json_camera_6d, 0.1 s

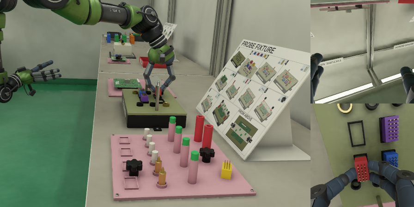R 9 -55 1076, -10 96 28, -99 -6 -13, 15, tips 0 -16 144, 12 15 145, -12 17 146. L -428 -149 1288, 88 -36 33, -46 -40 79, 126, tips 0 75 145, 12 -74 147, -12 -74 147. Base. Camera 325, 6 -96 -28
{"right": {"position": [0.009, -0.055, 1.076], "rotation": [0.111, 0.286, -0.952, -0.989, -0.062, -0.134], "gripper": 0.015, "thumb": [0.000, -0.016, 0.144], "index": [0.012, 0.015, 0.145], "middle": [-0.012, 0.017, 0.146]}, "left": {"position": [-0.428, -0.149, 1.288], "rotation": [0.151, 0.843, 0.516, -0.458, -0.403, 0.792], "gripper": 0.126, "thumb": [0.000, 0.075, 0.145], "index": [0.012, -0.074, 0.147], "middle": [-0.012, -0.074, 0.147]}, "base": [0.000, 0.000, 0.000]}

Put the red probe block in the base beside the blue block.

{"right": {"position": [0.009, -0.050, 1.079], "rotation": [0.106, 0.286, -0.952, -0.989, -0.067, -0.130], "gripper": 0.000, "thumb": [0.000, -0.001, 0.138], "index": [0.012, 0.002, 0.140], "middle": [-0.012, 0.004, 0.142]}, "left": {"position": [-0.428, -0.149, 1.287], "rotation": [0.151, 0.842, 0.517, -0.458, -0.404, 0.792], "gripper": 0.126, "thumb": [0.000, 0.075, 0.145], "index": [0.012, -0.074, 0.147], "middle": [-0.012, -0.074, 0.147]}, "base": [0.000, 0.000, 0.000]}
